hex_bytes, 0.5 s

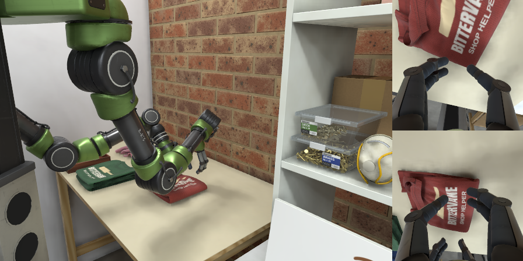R -8 494 1166, -1 100 4, 77 3 -64, 34, tips 0 -26 145, 12 25 147, -12 25 147. L -125 492 1071, 0 100 0, 82 0 -58, 34, tips 0 26 146, 12 -25 147, -12 -25 147. Base. Camera 587, 0 27 96, 100 0 0

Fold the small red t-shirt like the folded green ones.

7BA96AA157C87DB796BA38008008008008008008008008007C597FA308067FB84FB9E800800800800800800800800800800800800
